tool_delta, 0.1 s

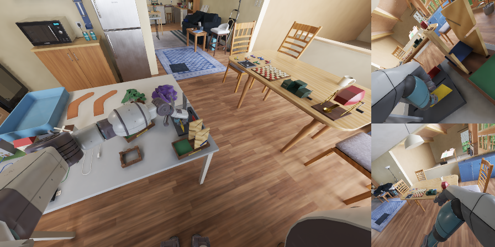R 570 124 255, -37 61 70, 90 5 43, 119, tips 21 -14 152, 30 130 154, 6 130 155. L -30 663 594, -3 97 23, -94 5 -34, 0, tips 21 -47 153, 29 -67 154, 6 -68 154. Base. Head -4 48. Camera 731, 0 75 66, 100 0 0

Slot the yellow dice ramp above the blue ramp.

R500500500 L500503478504500499500t502484495i500511496m500505498 B500500500
